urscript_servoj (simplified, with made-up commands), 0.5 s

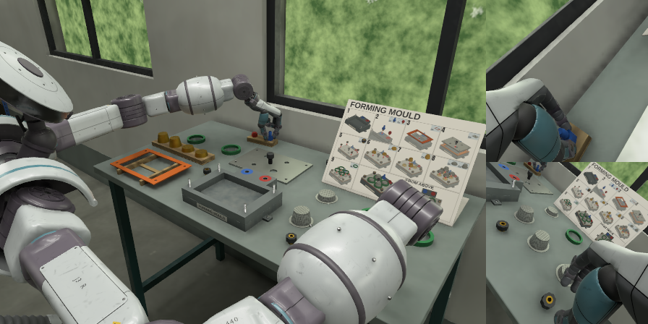R joints 95 91 -50 91 110 -66 -33, 653 -648 937, 0 0 -100, 86 51 0, 41, tips 21 27 153, 33 89 154, 9 89 154. L joints 124 23 -78 54 71 -62 17, 1058 134 902, 0 0 -100, -97 25 0, 5, tips 20 -40 153, 24 -75 155, 9 -56 78. Torso joints 276. Base. Camera 37 -964 1511, 56 70 -44, 78 -63 -3
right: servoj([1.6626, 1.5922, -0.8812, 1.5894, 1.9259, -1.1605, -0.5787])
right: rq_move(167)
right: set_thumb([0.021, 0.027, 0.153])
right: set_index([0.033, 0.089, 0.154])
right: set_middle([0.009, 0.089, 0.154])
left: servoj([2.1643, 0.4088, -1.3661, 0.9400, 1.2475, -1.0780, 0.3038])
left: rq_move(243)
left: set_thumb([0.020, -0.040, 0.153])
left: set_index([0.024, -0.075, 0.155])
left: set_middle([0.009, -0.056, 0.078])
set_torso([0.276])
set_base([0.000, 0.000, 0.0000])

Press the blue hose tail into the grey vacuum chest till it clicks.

right: servoj([1.6617, 1.5929, -0.8822, 1.5897, 1.9267, -1.1590, -0.5795])
right: rq_move(165)
right: set_index([0.034, 0.089, 0.154])
left: servoj([2.1907, 0.4078, -1.3822, 0.9348, 1.2717, -1.0869, 0.3010])
left: rq_move(255)
left: set_thumb([0.027, -0.075, 0.139])
left: set_index([0.030, -0.042, 0.139])
set_base([0.000, 0.000, 0.0001])
